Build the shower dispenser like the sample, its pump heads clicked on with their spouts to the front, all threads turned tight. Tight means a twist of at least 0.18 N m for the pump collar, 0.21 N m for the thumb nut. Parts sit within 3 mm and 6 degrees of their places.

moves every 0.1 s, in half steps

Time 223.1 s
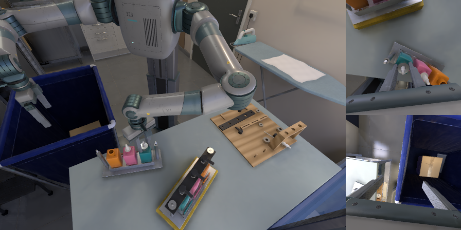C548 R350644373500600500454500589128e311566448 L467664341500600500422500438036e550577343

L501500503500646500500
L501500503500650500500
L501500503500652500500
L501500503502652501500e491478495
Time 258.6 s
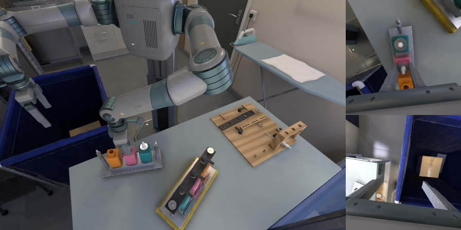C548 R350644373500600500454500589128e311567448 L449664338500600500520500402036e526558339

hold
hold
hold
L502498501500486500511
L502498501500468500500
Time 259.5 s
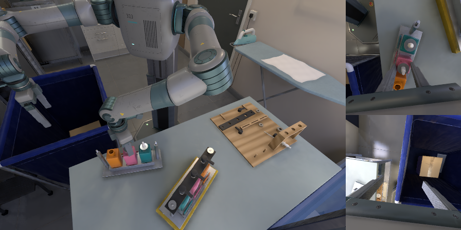C548 R350644373500600500454500589128e311567448 L449664338500600500563500423047e526558339

L501500503500350500500e500510500
L504500501500348500500
L502498501500348500500e498506499
L504498501500348500500
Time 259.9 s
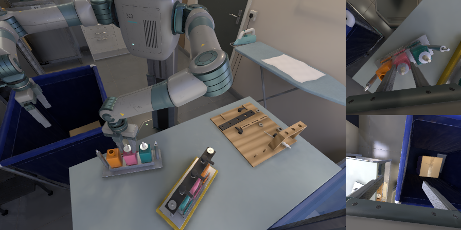C548 R350644373500600500454500589128e311567448 L449664338500600500599500483047e526560339

L502498501500348500500
L501498503500348500500e498504499
L501498503500348500500
L504498501500348500500
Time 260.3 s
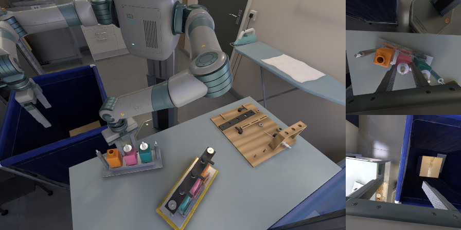C548 R350644373500600500454500589128e311567448 L449664338500600500572500569047e527560339

L504498501500348500500
L504500501500348500500e500508500
L504498501500348500500
L502498501500350500500
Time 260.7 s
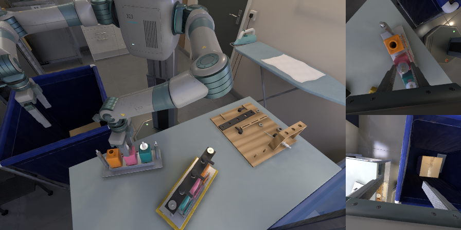C548 R350644373500600500454500589128e311567448 L449664338500600500498500600047e527561339

L501498503500350500500e500506500
L501498503500348500500
L503498503500348500500
L504498501500348500500e502514501
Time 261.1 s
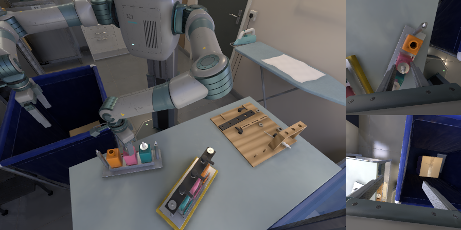C548 R350644373500600500454500589128e311567448 L449664338500600500432500574047e528562339

L504500501500348500500
L504500501500348500500e502512501
L501498503500348500500
L502498501500348500500e500506500
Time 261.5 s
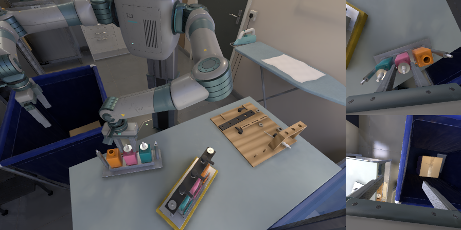C548 R350644373500600500454500589128e311567448 L449664338500600500400500500047e528564339

L502498501500348500500
L502498501500354500500
L501498503499378502500
L503498503499412502486e502508501
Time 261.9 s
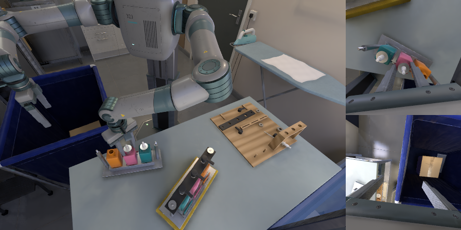C548 R350644373500600500454500589128e311567448 L449664338500600500437500422047e529566339

L503498503500464500500
L504498501500514500500
L502498501500568500500
L502498501500608500500e492494499
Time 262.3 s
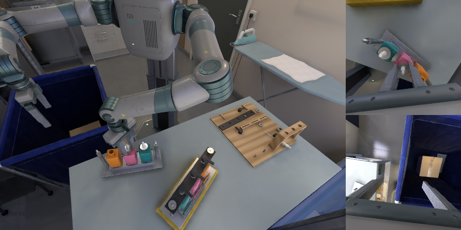C548 R350644373500600500454500589128e311567448 L449664338500600500446500416036e529566339

L502500501500634500500
L503500503500646500500e492492499
L503498503500650500500
L503498503500652500500e492490499
